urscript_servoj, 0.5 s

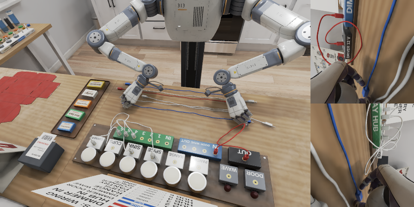R joints 69 46 -103 117 16 -105 62, 491 -293 813, -1 -72 -69, 100 -1 0, 14, tips 15 27 124, 15 67 125, 6 43 74, -10 40 66, -21 39 60. L joints 83 44 -119 117 22 -98 70, 501 302 813, 3 72 -69, -100 4 0, 14, tips 15 -27 125, 15 -67 125, 6 -44 74, -10 -40 66, -22 -39 59. Torso joints 653. Base. Camera 1011 91 1485, -61 -25 -75, -25 96 -12
servoj([1.2083, 0.7949, -1.7918, 2.0454, 0.2876, -1.8358, 1.0902]) # right
rq_move(219) # right
set_thumb([0.015, 0.027, 0.124]) # right
set_index([0.015, 0.067, 0.125]) # right
set_middle([0.006, 0.043, 0.074]) # right
set_ring([-0.010, 0.040, 0.066]) # right
set_little([-0.021, 0.039, 0.060]) # right
servoj([1.4413, 0.7735, -2.0719, 2.0429, 0.3819, -1.7041, 1.2130]) # left
rq_move(219) # left
set_thumb([0.015, -0.027, 0.125]) # left
set_index([0.015, -0.067, 0.125]) # left
set_middle([0.006, -0.044, 0.074]) # left
set_ring([-0.010, -0.040, 0.066]) # left
set_little([-0.022, -0.039, 0.059]) # left
set_torso([0.653])
set_base([0.000, 0.000, 0.0000])

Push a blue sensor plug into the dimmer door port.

servoj([1.2057, 0.7941, -1.7930, 2.0420, 0.2871, -1.8315, 1.0917]) # right
rq_move(251) # right
set_thumb([0.016, 0.035, 0.122]) # right
set_index([0.016, 0.058, 0.123]) # right
set_middle([0.006, 0.043, 0.071]) # right
set_ring([-0.010, 0.040, 0.063]) # right
set_little([-0.021, 0.039, 0.057]) # right
servoj([1.4464, 0.7701, -2.0806, 2.0398, 0.3839, -1.6993, 1.2200]) # left
rq_move(241) # left
set_thumb([0.015, -0.033, 0.124]) # left
set_index([0.015, -0.063, 0.125]) # left
set_middle([0.006, -0.044, 0.073]) # left
